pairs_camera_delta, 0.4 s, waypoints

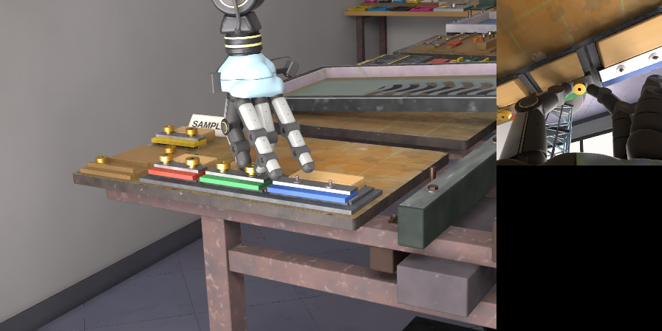R 6 -11 1365, 7 96 26, 51 19 -84, 27, tips 0 -27 176, 30 118 163, 0 24 179, -30 120 161. Base. Camera 431, -6 -96 -28

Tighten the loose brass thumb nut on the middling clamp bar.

position x=+0 y=+0 z=-1 rotation rx=-2.5 ry=-45.9 rz=-13.5 thumb thumb_x=+0 thumb_y=+0 thumb_z=+0 index index_x=+0 index_y=+6 index_z=-5 middle middle_x=+0 middle_y=+0 middle_z=+0 ring ring_x=+0 ring_y=+4 ring_z=-4 | base forward=+0 left=+0 turn_left=+0.0
